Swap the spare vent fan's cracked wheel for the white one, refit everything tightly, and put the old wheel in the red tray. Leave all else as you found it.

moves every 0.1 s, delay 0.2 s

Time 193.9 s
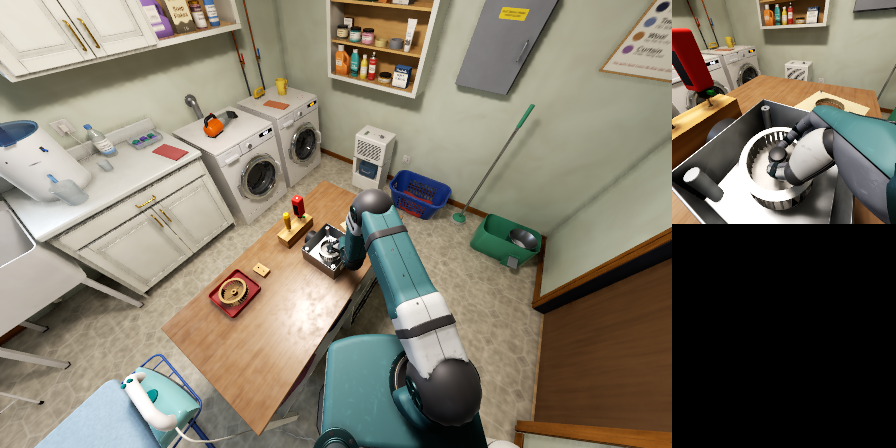C551 R495720394437574525546509589013t515527624i515566626m506545565e522595338

R500500500t501504499i500495499
R500500500500499499500t500501500i500498500
R500499501498496495500t500499500i500501500
R497498503493486482500t500497500i500503500
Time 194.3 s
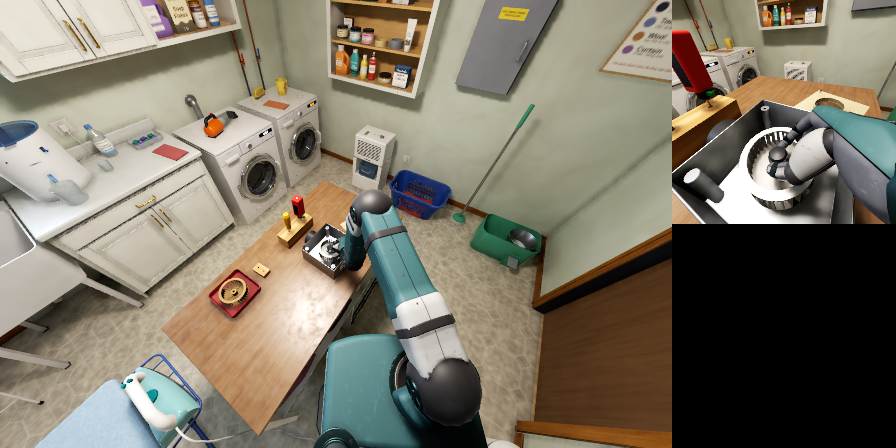C551 R495720394437574525545508589014t515527624i515566626m506544564e522595338

R495497504490474471500t500495500i500505500
R495496504492466467500
R495496504495461468500t500498500i500503500m500499504
R494497502500459470500m500500506
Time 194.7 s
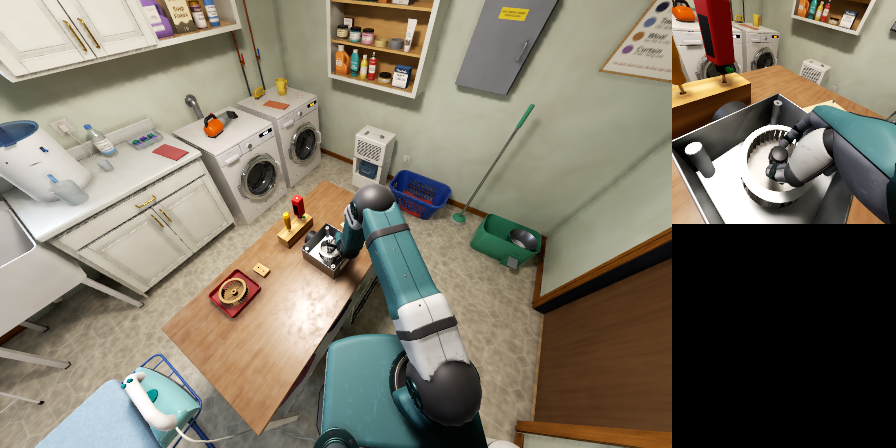C551 R495720395465594499515507599020t515522624i515571626m506544564e522588336

R494498500504457473500m500500506
R494499498508457475500m500500506
R495500497512457476500m500500502
R496501495517458477500m500500502
